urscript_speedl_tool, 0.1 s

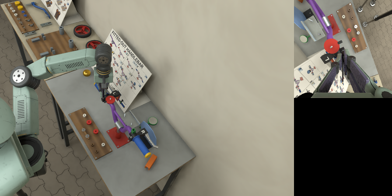R -77 1007 816, 0 100 0, -99 0 -14, 4. Base. Camera 1263, 11 78 62, 99 -14 0

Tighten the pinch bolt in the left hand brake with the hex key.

speedl(in_tool([0.002, -0.005, 0.001, -0.01, 0.02, 2.22]), a=5)
rq_move(255)
set_base([0.000, 0.000, 0.00])
